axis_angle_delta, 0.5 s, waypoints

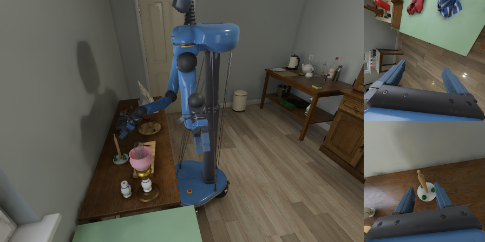R 547 175 974, 70 7 -71, 11 -99 0, 50. L 67 649 1169, -2 68 -73, 17 -72 -67, 94. Base. Camera 182 1246 1668, -5 -86 -50, -100 8 -5

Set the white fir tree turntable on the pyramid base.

right position: 0.1 0.3 0.0; rotation: 0.41 -0.10 0.91 1.2
left position: 0.1 0.0 0.0
